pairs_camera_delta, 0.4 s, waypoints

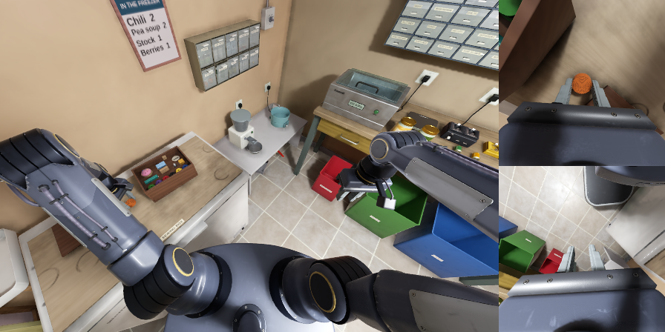R 301 96 520, 0 60 80, -100 -3 2, 27. L -548 164 758, 0 60 80, -13 80 -59, 37. Base. Head 2 53. Camera 737, 0 -60 -80

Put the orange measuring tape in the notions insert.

R: position x=+0 y=+0 z=+0 | L: position x=+28 y=-89 z=-58 grip=-4 | base forward=+0 left=+0 turn_left=+0.0
